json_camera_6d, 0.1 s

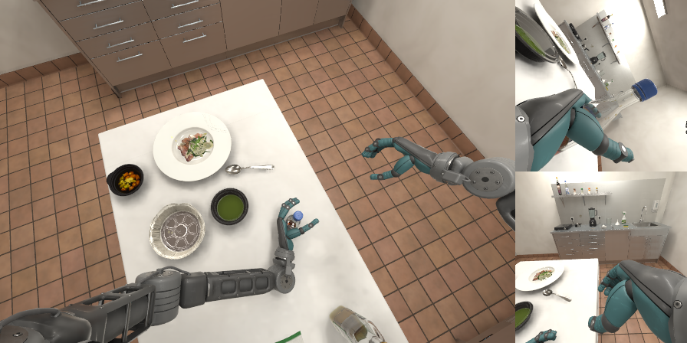R 297 -18 590, -57 36 74, -11 -92 36, 49, tips 15 15 124, 21 78 125, 4 79 125, -13 79 122. L 153 133 751, 77 -62 15, 62 70 -35, 77, tips 40 2 124, 17 -85 127, 4 -96 128, -13 -91 121. Base. Head 11 69. Camera 830, 0 -36 -93
{"right": {"position": [0.297, -0.018, 0.590], "rotation": [-0.816, -0.126, -0.564, -0.109, -0.925, 0.365], "gripper": 0.049, "thumb": [0.015, 0.015, 0.124], "index": [0.021, 0.078, 0.125], "middle": [0.004, 0.079, 0.125], "ring": [-0.013, 0.079, 0.122]}, "left": {"position": [0.153, 0.133, 0.751], "rotation": [-0.112, -0.362, -0.925, 0.623, 0.700, -0.349], "gripper": 0.077, "thumb": [0.040, 0.002, 0.124], "index": [0.017, -0.085, 0.127], "middle": [0.004, -0.096, 0.128], "ring": [-0.013, -0.091, 0.121]}, "base": [0.000, 0.000, 0.000], "head": [0.200, 1.202]}

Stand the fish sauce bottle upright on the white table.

{"right": {"position": [0.297, -0.018, 0.590], "rotation": [-0.816, -0.126, -0.564, -0.109, -0.925, 0.365], "gripper": 0.049, "thumb": [0.015, 0.015, 0.124], "index": [0.021, 0.079, 0.126], "middle": [0.004, 0.079, 0.125], "ring": [-0.013, 0.079, 0.122]}, "left": {"position": [0.150, 0.135, 0.749], "rotation": [-0.111, -0.362, -0.925, 0.623, 0.700, -0.349], "gripper": 0.079, "thumb": [0.048, 0.001, 0.122], "index": [0.017, -0.090, 0.127], "middle": [0.004, -0.098, 0.128], "ring": [-0.013, -0.096, 0.122]}, "base": [0.000, 0.000, 0.000], "head": [0.200, 1.201]}
